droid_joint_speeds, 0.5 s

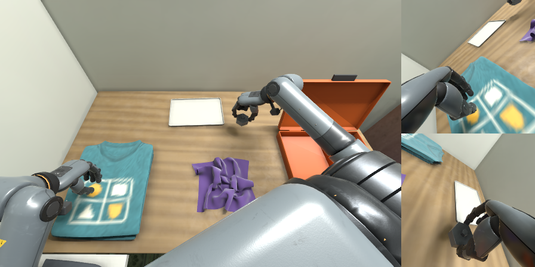R joints -13 50 11 110 72 -64 -33, 471 -426 91, 4 1 -100, 83 56 4, 29, tips 16 13 123, 26 73 125, 6 44 64, -13 42 57. L joints -6 35 -19 136 32 -77 4, 437 165 127, -2 1 -100, -81 58 2, 14, tips 17 -31 124, 25 -62 125, 6 -62 125, -14 -63 121. Torso joints 710. Base. Camera 115 -35 655, 51 -28 -81, -47 -88 0

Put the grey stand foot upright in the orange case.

[-0.66, -0.17, 0.55, 0.22, 0.19, -0.03, -0.25, 0.86, 0.000, 0.000, 0.000, 0.000, 0.000, 0.000, 0.000, 0.000, 0.000, 0.000, 0.000, 0.000, 0.00, 0.00, 0.00, 0.00, 0.00, 0.00, 0.00, 0.85, 0.000, 0.000, 0.000, 0.000, 0.000, 0.000, 0.000, 0.000, 0.000, 0.000, 0.000, 0.000, 0.001, 0.000, 0.000, 0.000]
